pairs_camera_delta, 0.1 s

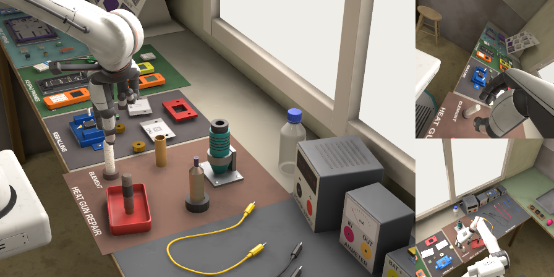R -216 -22 1411, 2 87 50, -24 -48 84, 46, tips 21 33 176, 33 100 178, 9 100 178, -14 57 93, -30 55 84. Camera 844, -1 -85 -52

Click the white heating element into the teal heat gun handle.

position x=-5 y=+1 z=+14 rotation rx=+1.4 ry=+0.4 rz=+0.3 grip=+1 thumb thumb_x=+0 thumb_y=+0 thumb_z=+0 middle middle_x=+0 middle_y=+0 middle_z=+1 ring ring_x=+0 ring_y=+0 ring_z=+0 little little_x=+0 little_y=+1 little_z=+1
